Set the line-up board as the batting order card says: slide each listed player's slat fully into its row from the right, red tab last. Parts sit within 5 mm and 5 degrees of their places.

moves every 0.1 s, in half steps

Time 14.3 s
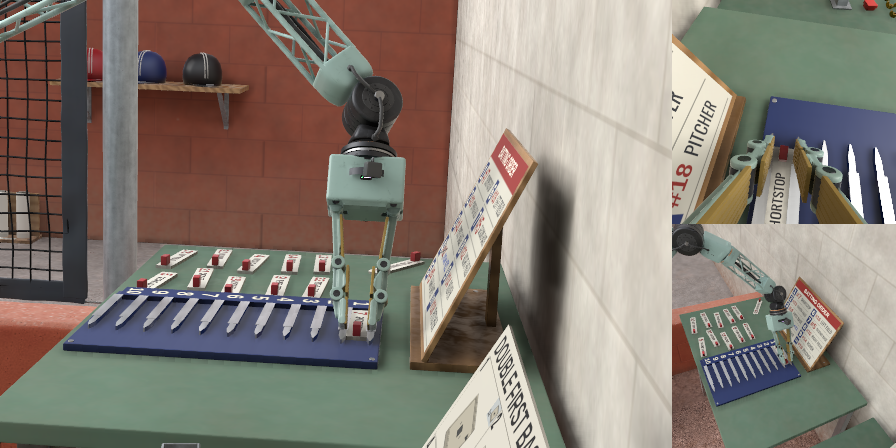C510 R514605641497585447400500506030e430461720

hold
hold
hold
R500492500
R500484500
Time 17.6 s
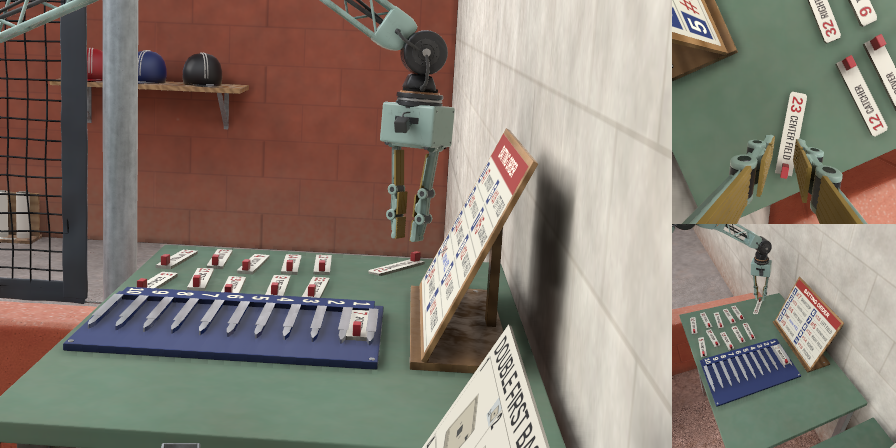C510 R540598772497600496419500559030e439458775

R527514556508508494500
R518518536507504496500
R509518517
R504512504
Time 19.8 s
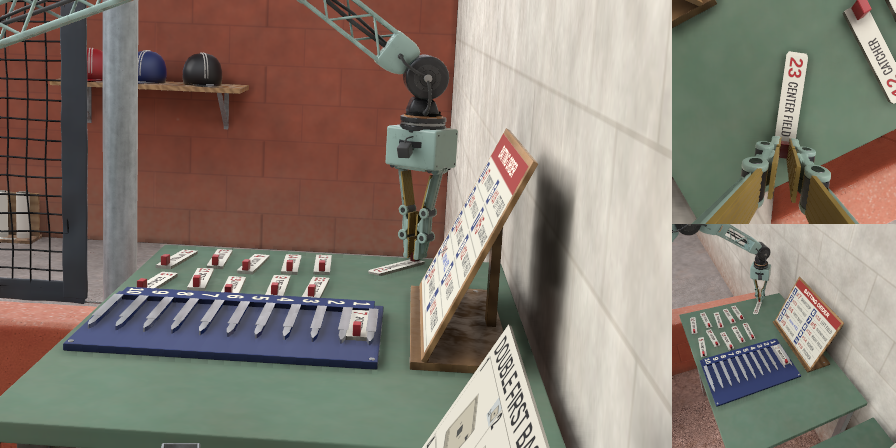C510 R545609780500600500421500562011e443466778

R500480500
R500462497500502500500
R498454493500504500500
R494452475499510501500
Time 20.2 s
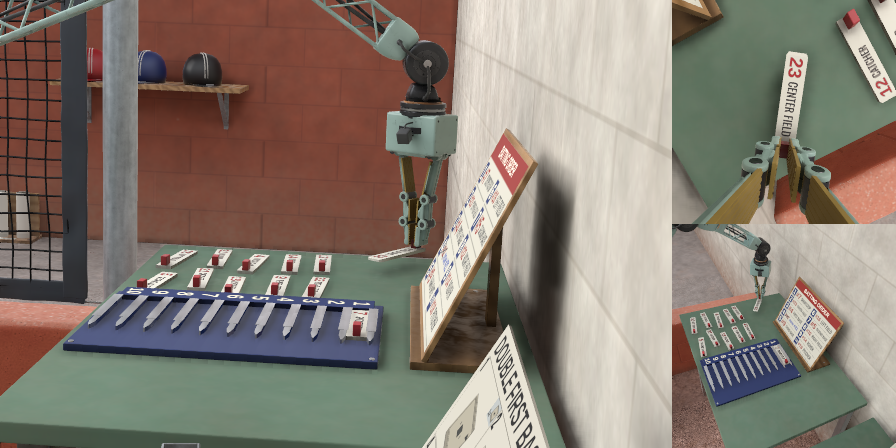C510 R545601779500600500423500564011e441461777

R489456454499518501500
R484470430501528501500
R479484412501534501500
R476494400501538501500
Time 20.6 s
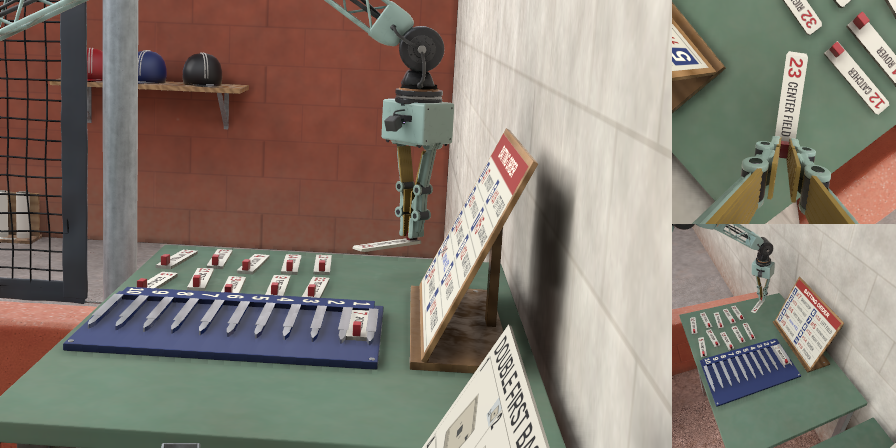C510 R541596765500600500436500577011e437455769

R474500396499542501500
R473498392499542501500
R473498392497542500500
R474498393497542500500
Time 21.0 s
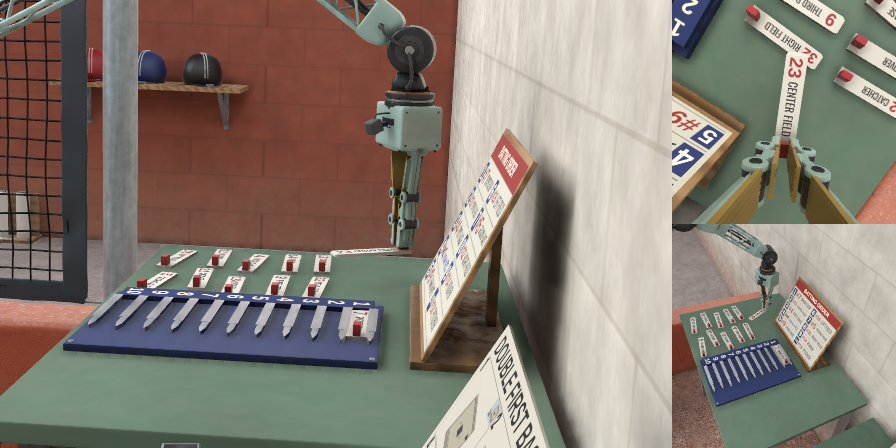C510 R535595739501600501468499595011e434451755

R474502393499542501500
R473502392499542501500
R473500392499542501500
R474498393497542500500
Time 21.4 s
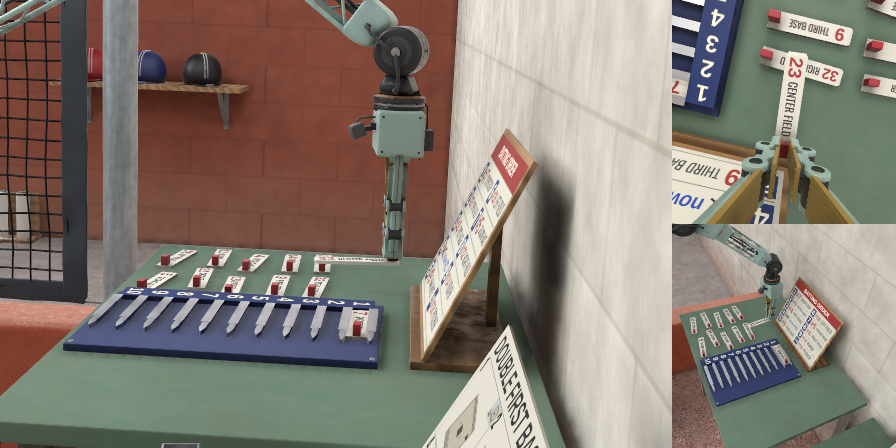C510 R529595715501600501500499600011e431450741

R474500393497544500500
R473500395497542500500
R474500393497542500500
R473500392497542500500
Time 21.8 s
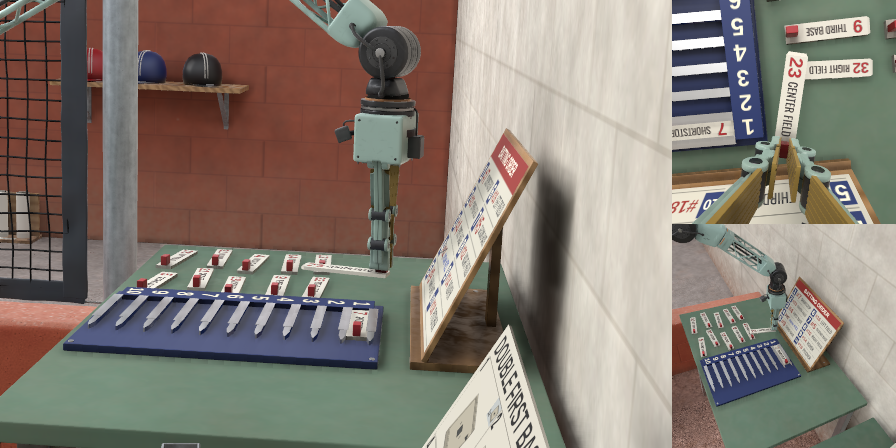C510 R524595692501600500532499595011e428451728

R473500392497542500500
R474500393497542500500
R474500393497542500500
R474500393497542500500
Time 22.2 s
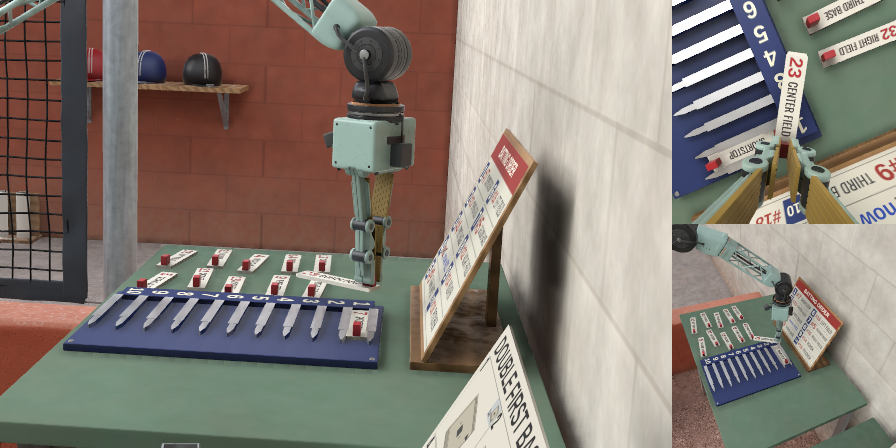C510 R519596671501600500558500582011e424454714

R474500393499542499500
R474500393499542499500
R474502393497542500500
R473500392497544500500
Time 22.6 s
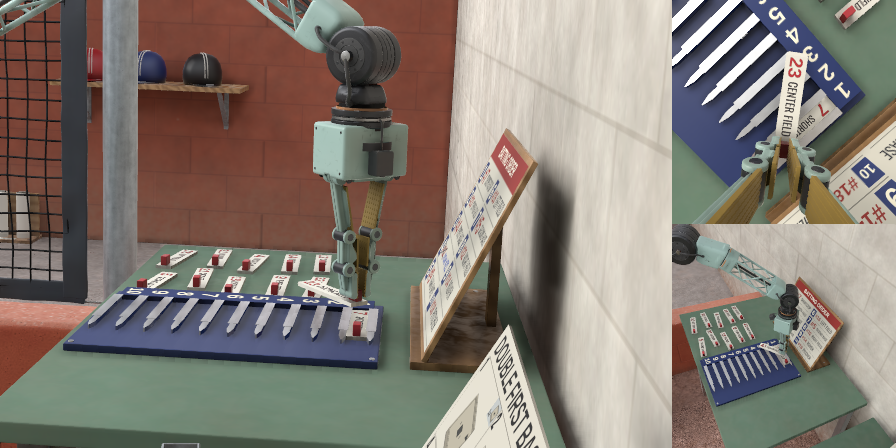C510 R512595645501600500583500555011e420459701

R474500393497544500500
R474500393497542500500
R474500393496542499500
R474504393496542499500
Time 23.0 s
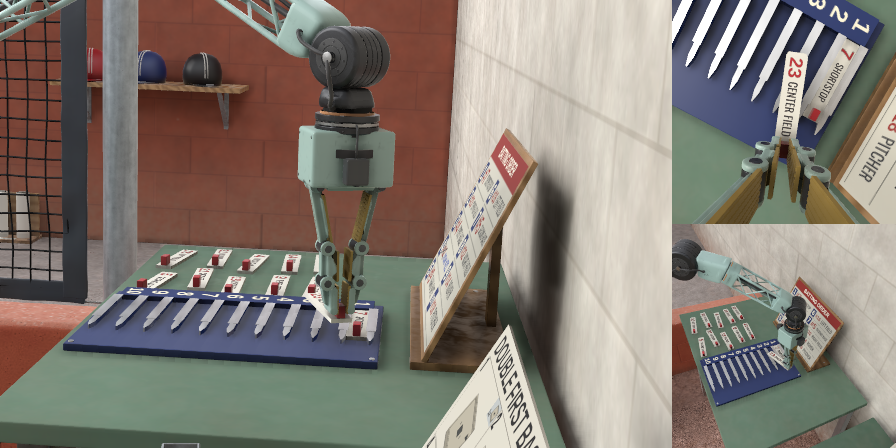C510 R506595621500600499597500525011e417468688

R474504396497540500500
R477512405497536500500
R480520419497532500500
R485526442496524499500
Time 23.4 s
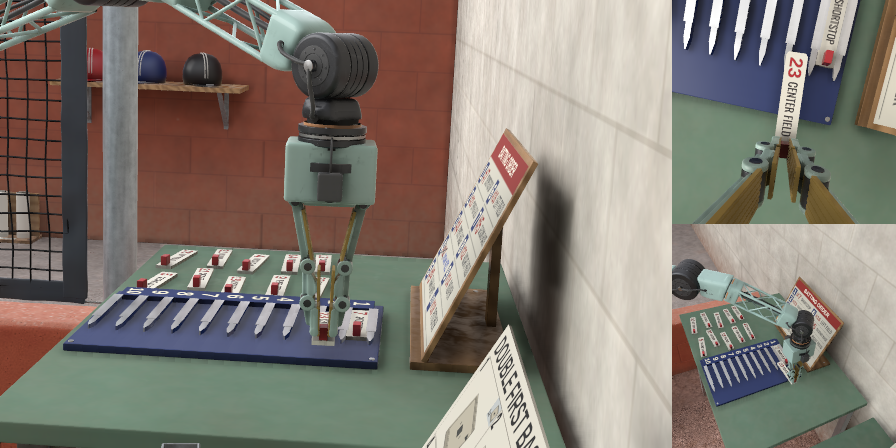C510 R502598601500600499600500499011e414482676

R492526462496514499500
R498520484497506500500
R501516496
hold
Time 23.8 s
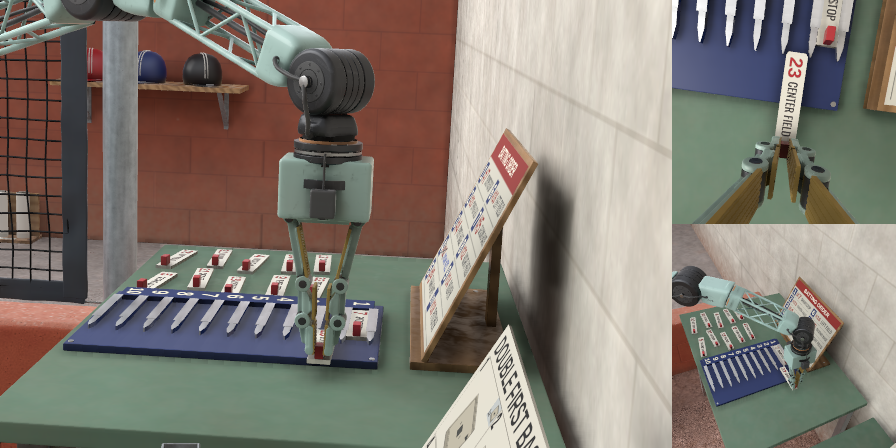C510 R501603598500600498600500494011e414488673

hold
hold
hold
R500506506
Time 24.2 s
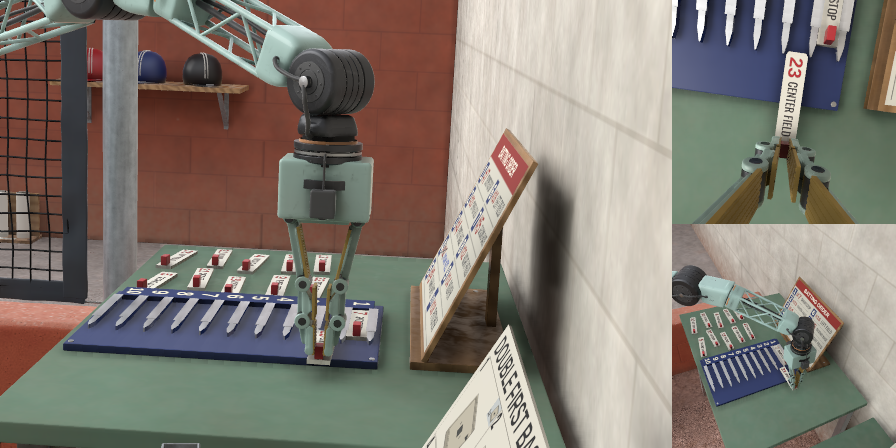C510 R501603598500600498600500494011e414487673

R500512511499500499500
R502514516
R502510521
R502508524
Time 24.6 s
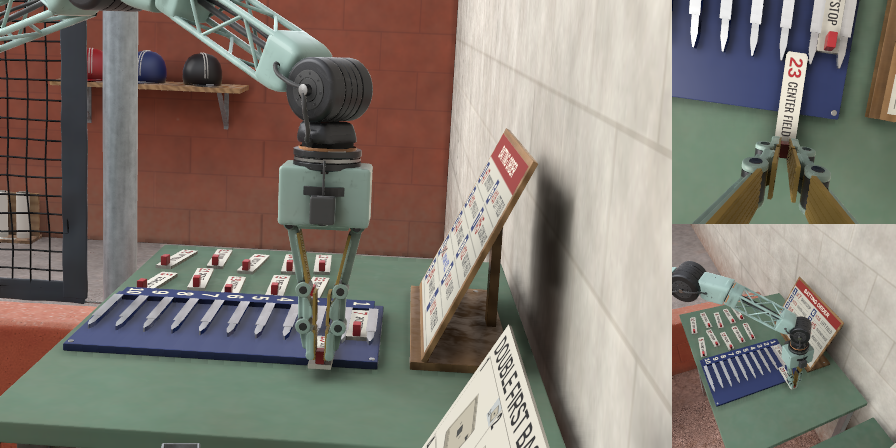C510 R501606602500600497600499494011e414484675

R501506528
R501504534
R503502538501500501500
R503502547501500501500
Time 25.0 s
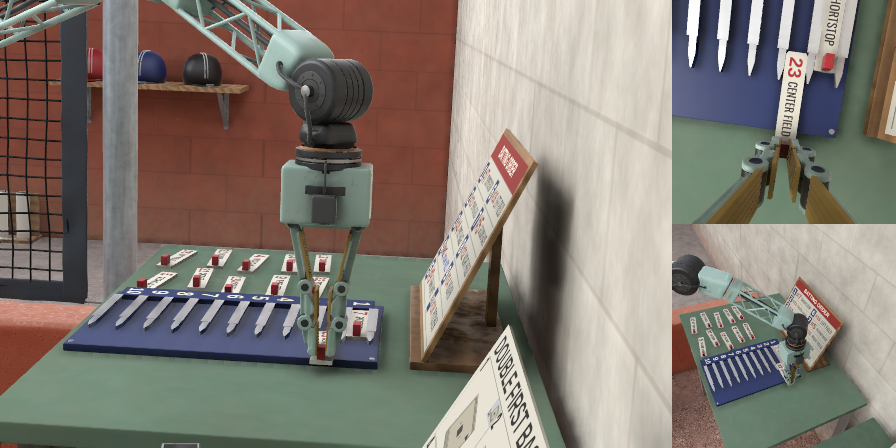C510 R502606610500600498600500494011e415479678

R503502555503500500500
R505502562503500500500
R504500566
R505500568
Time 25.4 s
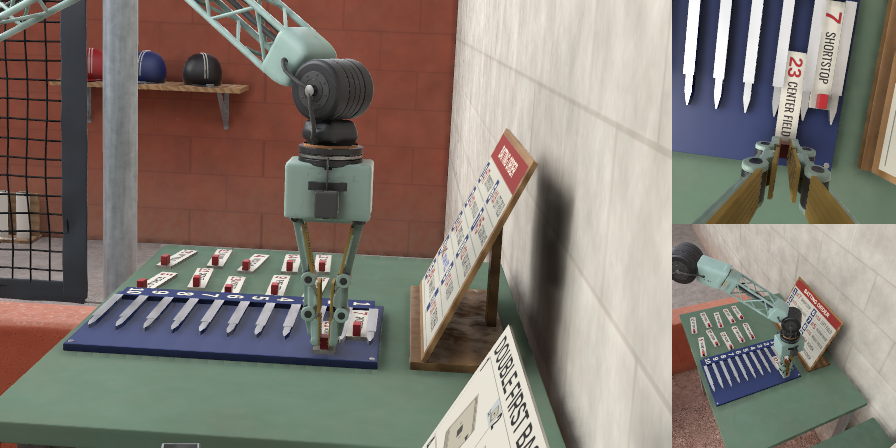C510 R502606623501600499600499494011e416470685

R505500568
R505500562
R503500555504500501500
R504500542
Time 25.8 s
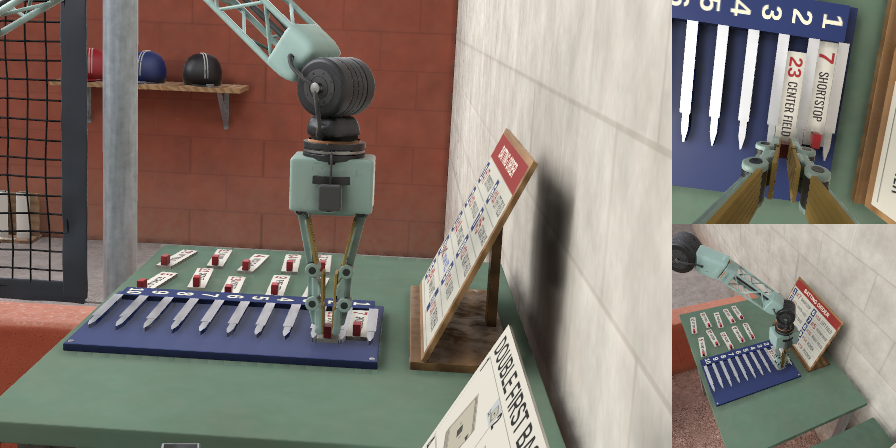C510 R503607635501600499600499494011e417463693

R501500531
R501500520
R500500514
R502500507
